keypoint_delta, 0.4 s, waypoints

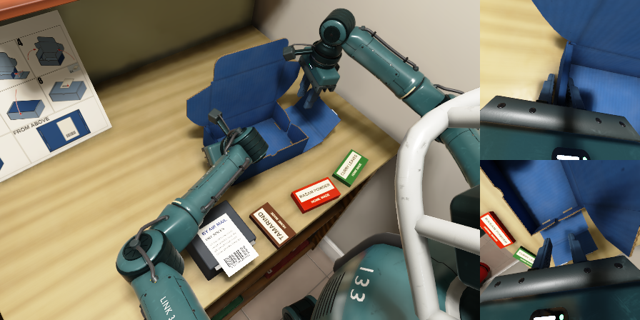R 248 618 663, -5 100 0, -30 -2 95, 33. L 26 730 554, -31 81 50, 86 1 51, 22. Base. Camera 758, 10 80 59, 99 -13 0

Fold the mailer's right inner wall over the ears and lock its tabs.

R562497559462497521508499487 L500507500497499502498499501 B500500500
